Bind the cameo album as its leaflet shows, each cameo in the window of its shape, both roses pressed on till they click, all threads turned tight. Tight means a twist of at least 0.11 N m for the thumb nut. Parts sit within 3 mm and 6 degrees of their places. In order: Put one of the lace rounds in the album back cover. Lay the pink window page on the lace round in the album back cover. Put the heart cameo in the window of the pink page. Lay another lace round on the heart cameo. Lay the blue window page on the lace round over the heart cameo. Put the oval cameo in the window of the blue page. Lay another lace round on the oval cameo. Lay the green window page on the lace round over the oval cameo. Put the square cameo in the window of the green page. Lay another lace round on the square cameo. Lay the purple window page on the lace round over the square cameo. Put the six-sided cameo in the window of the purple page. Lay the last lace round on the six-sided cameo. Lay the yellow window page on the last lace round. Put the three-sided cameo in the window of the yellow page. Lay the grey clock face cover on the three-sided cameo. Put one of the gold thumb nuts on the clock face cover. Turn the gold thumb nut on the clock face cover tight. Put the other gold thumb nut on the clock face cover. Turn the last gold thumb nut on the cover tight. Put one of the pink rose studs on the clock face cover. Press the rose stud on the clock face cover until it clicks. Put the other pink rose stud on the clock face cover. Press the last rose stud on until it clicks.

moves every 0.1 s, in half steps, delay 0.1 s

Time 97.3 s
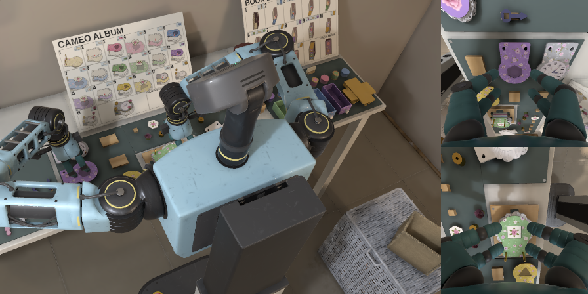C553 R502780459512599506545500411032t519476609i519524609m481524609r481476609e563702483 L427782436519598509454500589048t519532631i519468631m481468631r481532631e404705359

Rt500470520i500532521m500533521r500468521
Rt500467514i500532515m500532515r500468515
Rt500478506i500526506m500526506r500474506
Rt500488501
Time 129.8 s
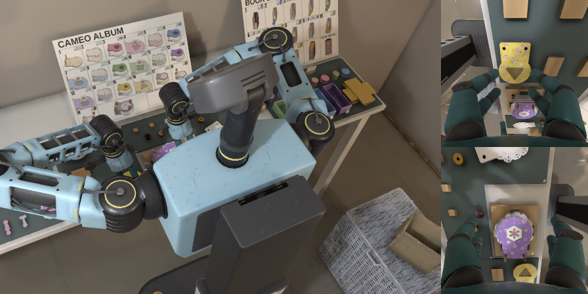C553 R502780459513599506545500411112t519434631i519566631m481566631r481434631e561699483 L464782430518598510454500589048t519532631i519468631m481468631r481532631e405704371

R532500542497546508500t500511500i500489500m500489500r500511500
R546500556497564513500t500511500i500490500m500489500r500511500
R558502572498582514500t500512500i500489500m500489500r500511500
R568502582500594518500t500511500i500489500m500489500r500511500
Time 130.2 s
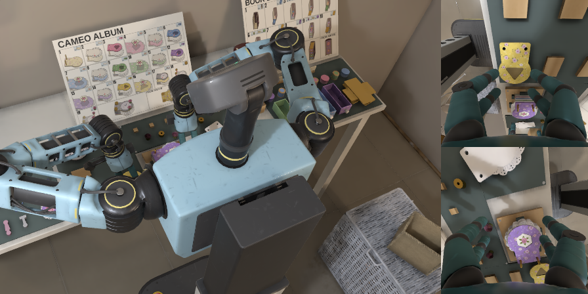C553 R507780466508600502520500402083t519452631i519551632m481551631r481450631e569700484 L464782430518598510454500589048t519532631i519468631m481468631r481532631e405704371

R575502588503602519500t500511500i500490500m500489500r500511500
R579502586505602520500t500511500i500489500m500489500r500511500
R572502578507594519500t500505500i500489500m500490500r500510500e604500480
R564502566507582514500t500504500i500496500m500495500r500505500
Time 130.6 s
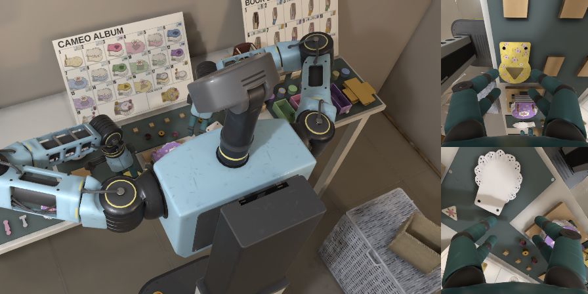C553 R518781480498600501463500407056t519466631i519538632m481538631r481462632e590701484 L464782430518598510454500589048t519532631i519468631m481468631r481532631e405704371

R552500550507564510500i500496500m500496500r500504500
R537500535505548506500t500505499i500495499m500495499r500505499
R521500521504528504500t500501500i500499500m500499500r500501500
Ri500499500m500499500r500501500
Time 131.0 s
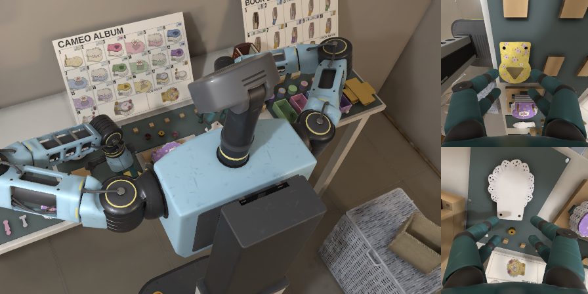C553 R526781489493600506432499426047t519469631i519532631m481532631r481468631e602701480 L464782430518598510454500589048t519532631i519468631m481468631r481532631e405704371

R504500503502504499500
hold
hold
R501498497
